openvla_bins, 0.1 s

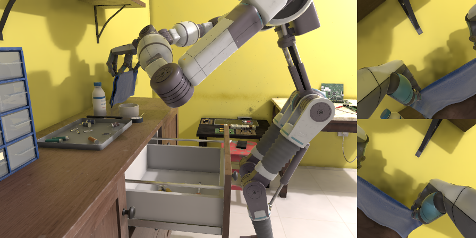R -266 -292 1549, -34 90 28, -93 -37 5, 0, tips 22 46 154, 31 65 155, 7 64 155. L -308 -229 1316, -34 89 30, 92 38 -6, 0, tips 20 -46 154, 28 -65 155, 5 -63 156. Camera 520, -1 -97 -26

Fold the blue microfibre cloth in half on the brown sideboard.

141 136 128 128 127 131 0 128 128 128 128 128 128 128 128 128 141 136 128 128 128 131 0 128 128 128 128 128 128 128 128 128
